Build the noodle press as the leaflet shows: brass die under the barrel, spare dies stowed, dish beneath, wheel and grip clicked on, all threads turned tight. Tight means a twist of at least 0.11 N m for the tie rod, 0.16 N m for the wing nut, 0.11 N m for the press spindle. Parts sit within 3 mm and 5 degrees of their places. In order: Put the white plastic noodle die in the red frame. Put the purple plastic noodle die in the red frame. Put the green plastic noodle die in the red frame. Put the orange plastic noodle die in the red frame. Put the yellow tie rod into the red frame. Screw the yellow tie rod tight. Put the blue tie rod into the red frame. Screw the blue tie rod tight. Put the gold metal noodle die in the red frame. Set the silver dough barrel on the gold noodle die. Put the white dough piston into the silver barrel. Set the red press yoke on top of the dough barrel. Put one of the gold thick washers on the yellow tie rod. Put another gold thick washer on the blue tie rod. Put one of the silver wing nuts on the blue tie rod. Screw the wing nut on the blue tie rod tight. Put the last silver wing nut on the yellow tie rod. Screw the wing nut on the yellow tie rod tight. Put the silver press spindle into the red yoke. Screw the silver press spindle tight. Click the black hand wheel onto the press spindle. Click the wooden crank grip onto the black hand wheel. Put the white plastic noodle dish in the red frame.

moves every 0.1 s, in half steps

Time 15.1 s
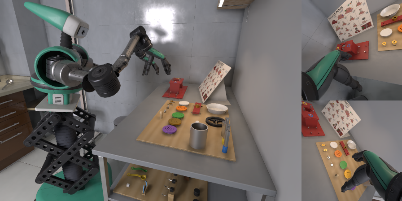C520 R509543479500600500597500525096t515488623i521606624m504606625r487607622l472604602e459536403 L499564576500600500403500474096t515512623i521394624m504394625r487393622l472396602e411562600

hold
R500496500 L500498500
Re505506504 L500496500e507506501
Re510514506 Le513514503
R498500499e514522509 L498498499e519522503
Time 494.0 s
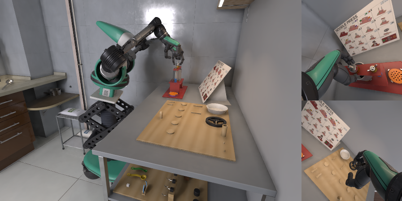C520 R534529507505600500600495496017t517524606i517570608m506543574r490540566l479539559e458521450 L555549608499600499403499476037t515479624i524427626m506427626r490460566l479461560e482512675

L501498498503378500500
L501498498503378500500e545452397
L500500500502378501500t500496501i500506500m500506500
L500500500502378501500t500490501m500511500e540476393
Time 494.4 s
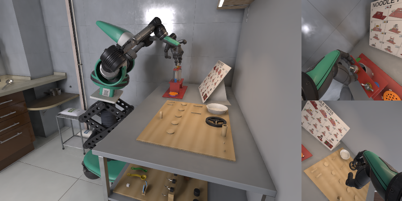C520 R534529507505600500600495496017t517524606i517570608m506543574r490540566l479539559e458521450 L555549608500600499456499410032t515477624i524430626m506431626r490460566l479461560e490502656

L498502499502390501500t500490501i500506500m500506500e528482401
L498498499503412500500t500498500i500506500m500505500e518486419
L499498502502444501500t502495498i500503499m500502498e510492448
L499498502502476501500t503488496i499505498m500506497r500499498l501500498
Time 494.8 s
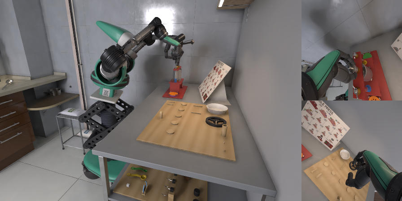C520 R534529507505600500600495496017t517524606i517570608m506543574r490540566l479539559e458521450 L555549608500600500508500400023t514473625i524435625m506436625r490460566l479461560e494500640

L499498502502508501500t503480494i498507497m499509496r500500497
L499498502500538500500t503480494i499508498r500500497l501500497
L499498502500568500500t502480494i499509498m500509497r500500497
L499498502500596500500r500500497l501500497
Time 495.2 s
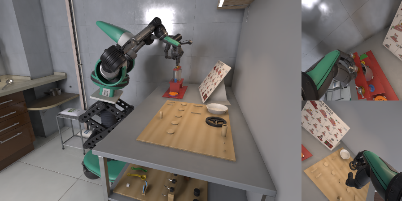C520 R534529507505600500600495496017t517524606i517570608m506543574r490540566l479539559e458521450 L555549608500600500475500403021t515472624i524436625m506437625r490460562l479461556e492499644

L500498503500614500500r500500497
L500498500500620500500r500500497l500500498
L500498500500620500500r500499497l500500498
L500498500500620500500
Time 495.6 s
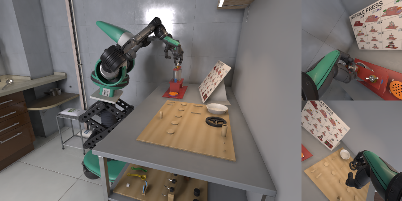C520 R534529507505600500600495496017t517524606i517570608m506543574r490540566l479539559e458521450 L555549608500600500411500455021t515472624i524436625m507437625r491459558l479461553e485504664

L497498500500620500500l500499498e464562590
L497500500500620500500t500480494r499499499
L497500500499620502500
L497500500499618502500e493554536
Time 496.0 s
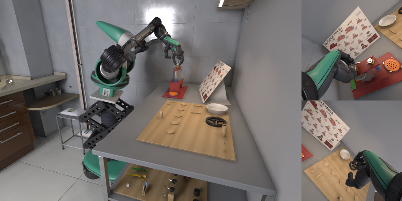C520 R534529507505600500600495496017t517524606i517570608m506543574r490540566l479539559e458521450 L555549608500600501407499538020t515471624i524435626m507436625r490459557l479460552e479517680

L497500500499616502500t500482494i498510497m499510496r500499499l500499499
L497500500499614502500
L497500500499616502500
L497500500500618503500e557516459
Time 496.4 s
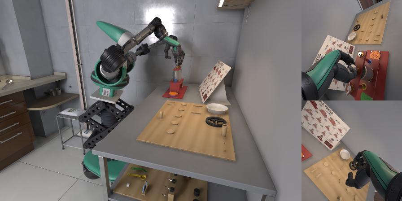C520 R534529507505600500600495496017t517524606i517570608m506543574r490540566l479539559e458521450 L556549608501600501464500593020t514471624i524435626m506436625r490458556l478459551e484524680

L497500500499612504500
L497500500499592504500
L497500500500564503500
L497498500502532501500e519496474
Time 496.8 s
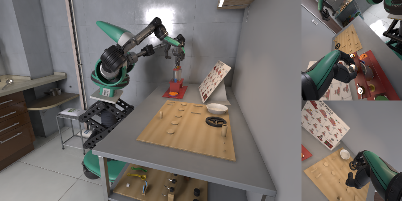C520 R535529507505600500600495496017t517524606i517570608m506543574r490540566l479539559e458521450 L556549608500600500521500598020t514471624i523435625m506436625r490458556l478459551e495526670

hold
L496498502500502500500
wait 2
Lt501489497i499506498m500506498
Lt500498500i500501500m500501500
Lt500501500i500499500m500499500
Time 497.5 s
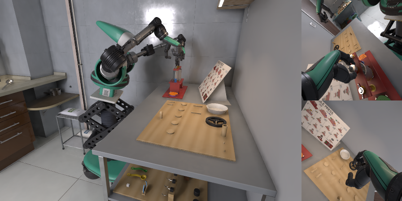C520 R534529507505600500600495496017t517524606i517570608m506543574r490540566l479539559e458521450 L556549608500600500523500597023t513472624i524435626m505435626r490458556l478459551e495526669

Lt500501500i500498500m500499500
Lt500501500i500498500m500498500
Lt500502500i500497500m500498500
Lt501506500i500494500m500493499r500501502l500501501
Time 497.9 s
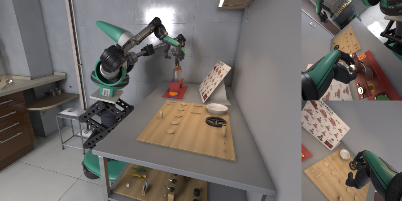C520 R534529507505600500600495496017t517524606i517570608m506543574r490540566l479539559e458521450 L555549608500600500523500597028t513474624i524431626m505432626r490458556l478459551e495526669

Lm501493499r500501504l500501503
Lt502504500m501496500l501502506
Lr500501506
L500500500500490500500l500500503
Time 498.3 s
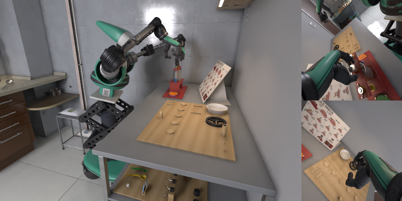C520 R534529507505600500600495496017t517524606i517570608m506543574r490540566l479539559e458521450 L555549608500600500522500597037t515479624i524427626m506427626r490460563l479461557e495526669

L500500500500468500500r500501504l500500503
L500498500500438500500r500500502
L499498502500408500500r500500502e442490553
L497498500500390500500
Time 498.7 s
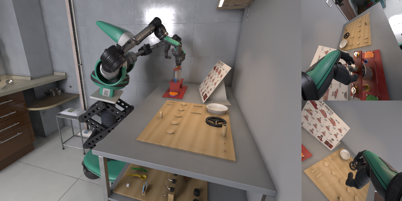C520 R534529507505600500600495496017t517524606i517570608m506543574r490540566l479539559e458521450 L556549608500600501473499596038t515479624i524427626m506427626r490460566l479461559e489525676

L497498500498384499500
L498496499498384499500e451472524
L500498497500384497500
L500498497500384497500
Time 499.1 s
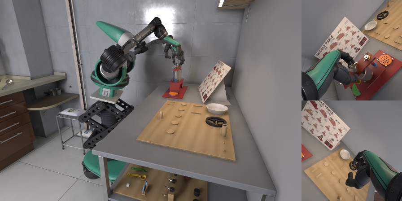C520 R534528507505600500600495496017t517524606i517570608m506543574r490540566l479539559e458521450 L555549608499600500411499545038t515479624i524427626m506427626r490460566l479461559e479520682

L500498497500382497500e503444466
L500498500501380498500e524444447
L500498500501378498500
L501500498501378498500
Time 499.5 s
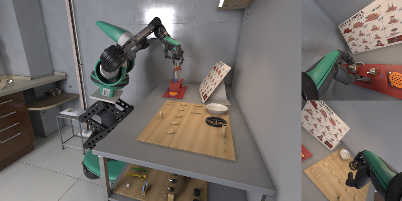C520 R534529507505600500600495496017t517524606i517570608m506543574r490540566l479539559e458521450 L555549608500600499407500463038t515479624i524427626m506427626r490460566l479461559e483509672

L501500498503378500500e545450400
L500500500502378501500t500496500i500504500m500504500e540454390
L500498500502378501500t500491500i500510500m500510500
L500498500502384501500t500496499i500502499m500502499e540488400
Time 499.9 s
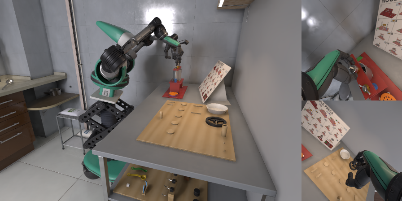C520 R534529507505600500600495496017t517524606i517570608m506543574r490540566l479539559e458521450 L555549608500600499467499405026t515474625i524433626m506433626r490460566l479461559e491501652

L498500499502404501500t501486497i499507498m500507498r500500498l500499499e525488414
L497498500502430501500t502477493i499510497m499510496r500500497l501500497e513490435
L499498502502462501500t503471489i499514496m499513495r500500497l501499497
L500498503502492501500r500500497
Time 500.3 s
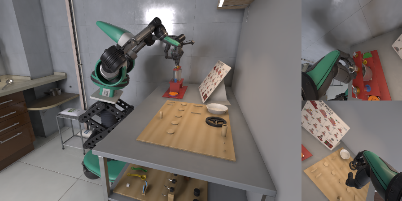C520 R534529507505600500600495496017t517524606i517570608m506543574r490540566l479539559e458521450 L556549607500600500509500400020t514470623i524435625m506436624r490460563l479460556e495500639

L499498504500526500500t505471489i498514496m500512495r500500497l500500498
L499498504500556500500t505472489r500500497l500500498
L499498504500588500500r500500497l500500498e466488563
L500500503502610501500r500499497l500499498
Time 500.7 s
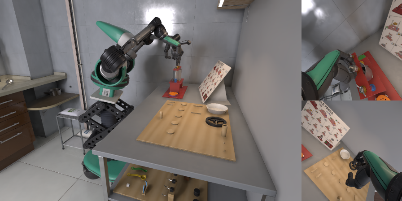C520 R534529507505600500600495496017t517524606i517570608m506543574r490540566l479539559e458521450 L555549608500600500464500407020t514471624i524436625m506436624r490460559l479460554e491499646

L500500503502620501500
L500500503500622500500i497514495r500499498l500499498e467546614
L499500502500622500500
L499500502500622500500
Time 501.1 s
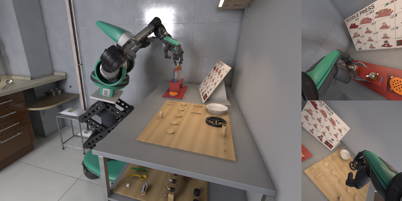C520 R534529507505600500600495496017t517524606i517570608m506543574r490540566l479539559e458521450 L555549608500600500406500465020t515470624i523435625m506436624r491459557l478459552e484506668

L499500502500624500500i498515495r499499499l500499499e465564583
L499500502500624500500
L498500499501620498500
L498500499500618500500t502472489r500499499
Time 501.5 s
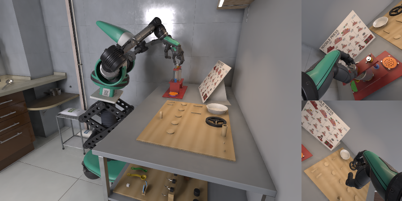C520 R534529507505600500600495496017t517524606i517570608m506543574r490540566l479539559e458521450 L556549608500600501412499547020t518470624i524434625m506437624r490458556l478458551e479518681

L498500499500618500500e516536506
L497500497500618500500
L495500496500620500500t495473489i498518494m500510496r500499500
L494500498499620502500e564516452
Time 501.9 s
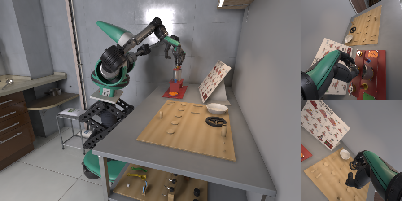C520 R535529507505600500600495496017t517524606i517570608m506543574r490540566l479539559e458521450 L556550609501600501474499597016t527467623i524433625m504440623r490457556l478458551e486525679

L493500496499604502500t488475490
L490498497499582502500t483478490i497520493m502505497
L487498497500550503500t478480492i497519494m502502499
L484498497500524503500t477482493i499516496m502500500
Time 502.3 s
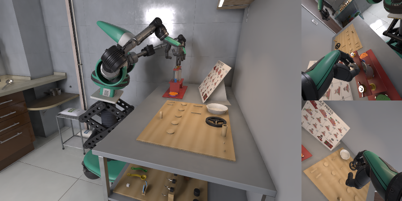C520 R535529507505600500600495496017t517524606i517570608m506543574r490540566l479539559e458521450 L557550608501600500519500598013t531465622i523431626m504444622r490457556l478458551e495526670

Lt478483493i499517495m502498500
Lt488483494i499515496m502500499
L484498497t497485495i499512497m501501499
Lt511495499i500504499
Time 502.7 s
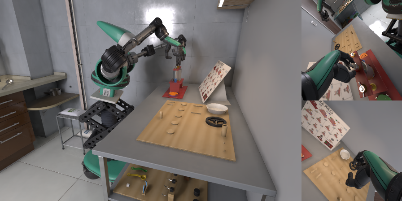C520 R535529507505600500600495496017t517524606i517570608m506543574r490540566l479539559e458521450 L558550608500600500521500598014t513467623i523432626m505445622r490457556l478458551e496526669

Lt510500500i500499500m499499500
Lt510501500i500498500m499498501
Lt509500499i500498500m499496501
Lt506500499i500498500m500495501
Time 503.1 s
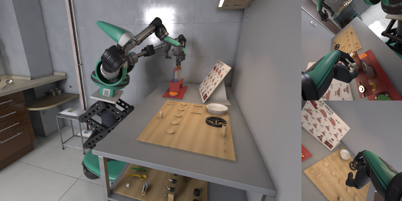C520 R535529507505600500600495496017t517524606i517570608m506543574r490540566l479539559e458521450 L557550608500600500521500598019t524470623i523429626m503444622r490457556l478458551e496526669

Lt503505500i500495500m500490502r500501501l500500501
Lt496509501i500494500m501483503r500503503l501502503
Lt492508501i500498500m501479504r500503504l501503504
Lt492504501i500502500m504487502r500501506l500501503
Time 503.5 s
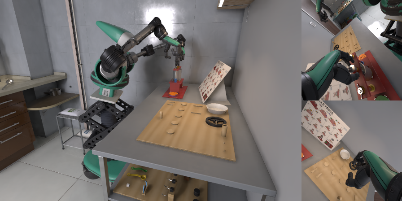C520 R534528507505600500600495496017t517524606i517570608m506543574r490540566l479539559e458521450 L555549608500600500522500597039t520478624i523424626m504425625r490460560l479460554e495526669

L500500500500498500500t494502501i500503500m503498501r500500504l500500502
L503500500500478500500t496501500m501503500r500501503l500500502e484494516
L502500501500454500500i500501500r500500502
L499498502500434500500m500502500r500500502l500500502
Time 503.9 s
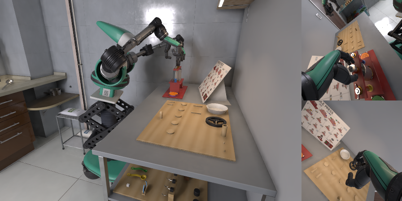C520 R535529507505600500600495496017t517524606i517570608m506543574r490540566l479539559e458521450 L556550608500600501501499600038t515479624i523427626m506426625r490460564l478460557e493526673

L497498500498424499500t500497500i500504500m500502500r500499503l501501503e453494544
L497496500498420499500t500492500i500509500m500507500r500500502
L497498500498420499500t500489500i500506500m500511500
L500498500498426499500t500495500i500507500m500505500e464484522
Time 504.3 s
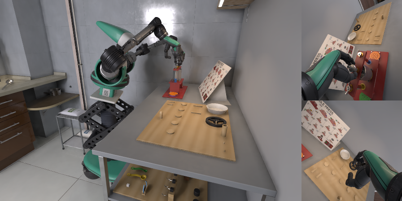C520 R534529507505600500600495496017t517524606i517570608m506543574r490540566l479539559e458521450 L555550608500600500447500585024t515472625i524433626m506433626r490460566l479461559e483524681

L500500500500434500500t500496500i500501500m500500499
L500498500500460500500t501491497i499506498m500506497r500500499
L500500500500488500500t502481494i498511496m500511496r500500497l500500498
L500500500500520500500t503480493i498512496m499512496l501500497
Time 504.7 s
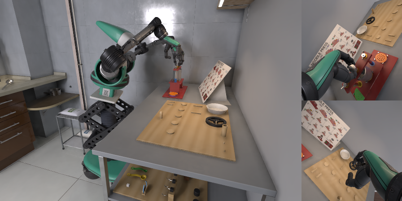C520 R534529507505600500600495496017t517524606i517570608m506543574r490540566l479539559e458521450 L555550608500600500430500572021t515470624i524435625m506434625r490460564l479461558e480522682

L499498502500546500500t503480493r500500497
L499498502500566500500t503478492i498512496r500500497l501499497
L500498500500576500500t500480493r500500497e536508476
L498498499500580500500t498479493i499513496r500500497l500500498
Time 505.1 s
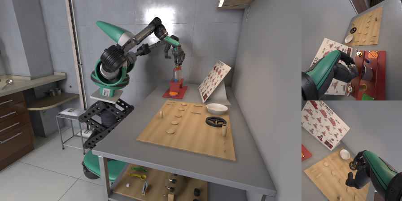C520 R535529507505600500600495496017t517524606i517570608m506543574r490540566l479539559e458521450 L556550608500600500470500595019t522469624i523434625m505437625r490460561l479460555e485525679

L496498499500580500500t494477491i499516495m501510496r500500497l500500498
L497498500500576500500t493474490i498516495m501511496l500500498
L500498500500566500500t492474489m501513495r500499498l500499498
L502498501500542500500t491475490i498512496e528494466
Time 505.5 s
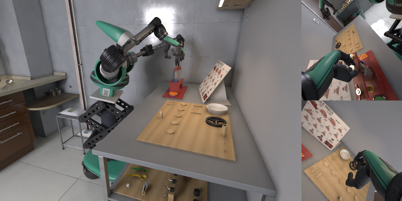C520 R534529507505600500600495496017t517524606i517570608m506543574r490540566l479539559e458521450 L555550608500600499519501598015t523467624i523439625m505436625r491460558l479460552e494526671

Lt489478491i498510497m501513495r499499498l500499499
Lt488481492i499508497m501512495r499499499l500499499
Lt487483493i499506498m501510496
Lt486486494i499505498m500508496r500498499l500499499
Rt501498504i500503505m500500504 Lt486485494
Rt501490513i500513514m499504520 L504498501501500498500m500510496
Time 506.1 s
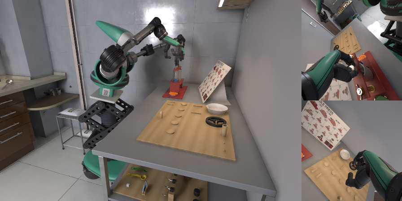C520 R534528507505600500600495496018t517524607i517571610m506543575r490540566l479539559e458521450 L555550608500600499522501597015t522467623i523439624m506434625r490457556l478458551e495526670

Rt501477517i503526516m499521540
Rt500469512i504527510m500553544
Rt498475504i505519502m501552527
Rt497487499i504509499m501539508
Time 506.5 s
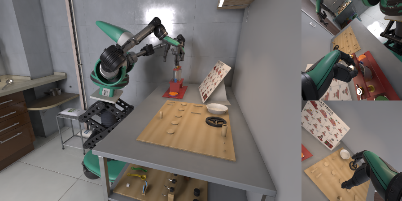C520 R534528507505600500600495496089t517492624i521603625m505589626r490540566l479539559e458521450 L554550608500600500523500597015t521467623i523439624m506434625r490457556l478458550e495526670

Rm501517500
Lt487486494i500504499
R504502498t500502501i501497501m500499500 Lt493489496i500503499m500509497
R522520487t500508501i501492500m500491499 Lt496496499i500501500m500503499
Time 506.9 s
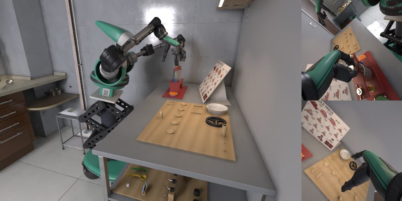C520 R534528507505600500600495496096t515489623i523603625m506605626r490540566l479539559e458521450 L554550608500600500523500597015t521467623i524440624m506434625r490457556l478458550e495526670

R543542474t500511501i500490500m500489499 Lt500501500i500499500m500499500
R562560463500502503500t500504501i500501500m500501500 Li499498500
R572570458t500507502i500500501m500500501r500501498l500501498 Lt499502500i499498500m500499500
R574574455t500499500i500497499m500496500r499500500l500500501 Lt499502500i499498500m500498500
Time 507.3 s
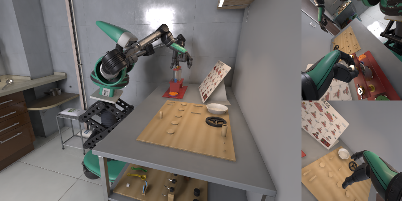C520 R545539500504600500600496495087t515498626i524599626m506600626r490540565l479539559e460525450 L555549608500600500523500597020t523469624i523436625m506432626r490457556l478458550e495525670

R573574454500502500500i500498499m500496500l500500501 Lt498506500i500496500m500495500r500500501l500500501
R573574454500502500500t500498499i500499499m500497500r500500501 Lt495511500i500490500m500493499r500500503l500501503
R574574455500502500500t500502499 L500496500t494510500i500490500m500496499r500501504l501503504
R574574455500502500500t500502501i500498501m500498500l500500499 L500480500t495506501i500494501m500498500r500502506l500501504
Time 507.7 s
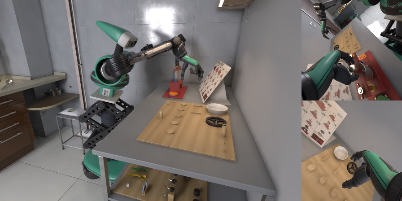C520 R560555491502600500600498494082t515498625i524594625m506595626r490540566l479539560e464530450 L555549608500600500523500597038t518479624i523427625m506426625r490458559l478460553e495525670

R574572455t500499500i500499500m500499500l501500500e529510512 L500458500i500499500r500502505l500501502
R573572454500502500500t500501500e534506515 L500440500t499500500r500499503l500500502
R574572455t500506500i500497500m500498500r500500498l500500499 L497432500502498501500r500500502
R574572455500502500500t500507500m500497499r500500497l500500497 L493432505500486500500r500500502l501500502
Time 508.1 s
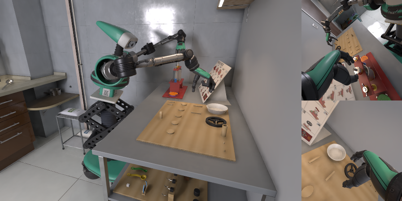C520 R576570482501600500600499494078t515500625i524593626m506593626r490540565l479539559e472532453 L555538608500600500522500598041t516481624i523426625m506425625r490459564l478461556e496521666

R574574455t500499499i500501500m500501500r500500501l500500501 L489438509500472500500
R574572455498502499500l500500502 L486456517498458499500t499500500r500501501l500500502e462480533
R573572457498502499500 L482476521498448499500l500500502
R566566462 L479490525498444499500
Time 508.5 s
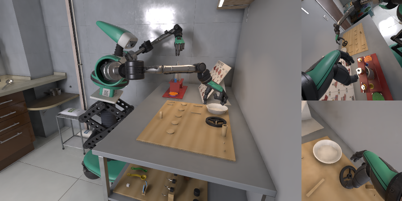C520 R591586472500600500600500493079t515500624i524593626m506594626r490540566l479539560e483536460 L553529611501600500495500600040t515481624i523426625m506425625r490460566l478461559e489518671

R558554468500502500500 L479494522497442497500
R535532480 L480494520497442497500
R515512492 L480494520498442499500
L479494522498444499500e452500533
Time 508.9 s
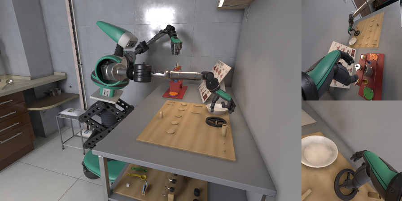C520 R598594467499600500600501492079t515500624i524594626m506594626r490540566l479539560e490541466 L549528615502600499455502589040t515481624i523426625m506425625r490460566l479461559e479519681

L478494520498444499500e452500530
L479494522497442497500e458502525
L482496521498442499500e468506520
L482496521498444499500e479512516
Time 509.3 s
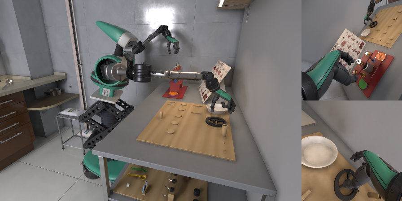C520 R598593467500600500600500492079t515500624i524594626m506594626r490540566l479539560e490541466 L545528620504600499423504564040t515481624i523426625m506425625r490460566l479461559e471520687

L480496520498444499500e484512513
L480496520498442499500e491508508
L480494520498442499500e493504505
L482494519498444499500e502504501
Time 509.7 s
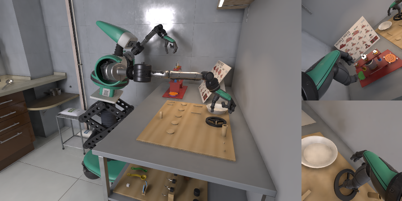C520 R598593467500600500600500492079t515500624i524594626m506594626r490540566l479539560e490541466 L541527624505600499404505528040t515481624i523426625m506425625r490460566l479461559e468522689

L483496517498448499500e501498498
L488498511500466500500
hold
hold
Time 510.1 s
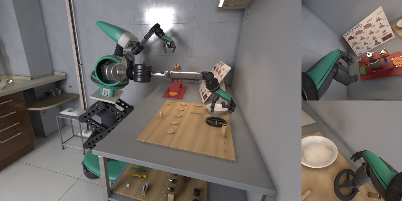C520 R599593467500600500600500492079t515500624i524594626m506594626r490540566l479539560e490541466 L539526627506600500400506503040t515481624i523426625m506425625r490460566l479461559e468521688

hold
hold
B498496503
L500498500 B494489508
B489480514
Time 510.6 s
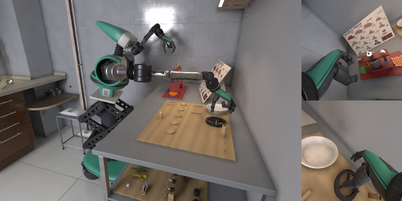C520 R599593468499600500600501493079t515500624i524594626m506594626r490540566l479539560e490541465 L538527627505600500400505502040t515481624i523426625m506425625r490460566l479461559e466521687

B485472519
L494496495500500500500 B481464524
B478459528
B476455531
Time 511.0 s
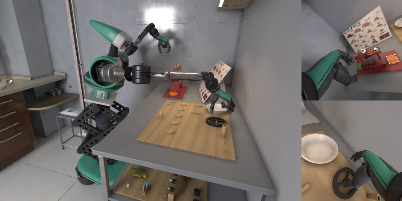C520 R597593466500600500600500499079t515500624i524594626m506594626r490540566l479539560e489541456 L526526620505600500400505496040t515481624i523426625m506425625r490460566l479461559e451521676

B475452533
B474450534
B474452533
B476455530
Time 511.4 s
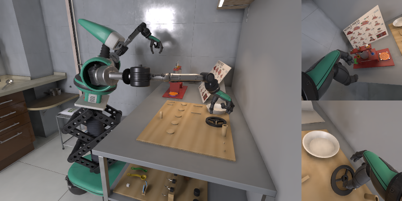C520 R595593463500600500600500509079t515500624i524594626m506594626r490540566l479539560e489541444 L509526610505600501401505486040t515481624i523426625m506425625r490460566l479461559e429521659

B479460527
B482465524
L503502503 B485473519
B490482513
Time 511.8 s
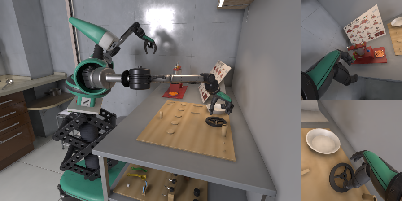C520 R594593461500600500599500516079t515500624i524594626m506594626r490540566l479539560e489541435 L498526602505600501402505479040t515481624i523426625m506425625r490460566l479461559e415521645

B495491506
R500498506
hold
hold
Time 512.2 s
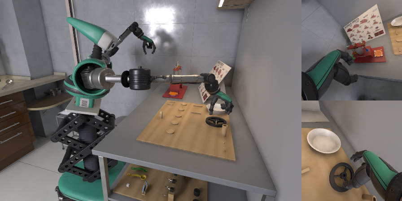C520 R594593461500600500599500517079t515500624i524594626m506594626r490540566l479539560e489541433 L497526601505600501403505478040t515481624i523426625m506425625r490460566l479461559e413521643

hold
R503512497
R508526496501498498500
R507538498
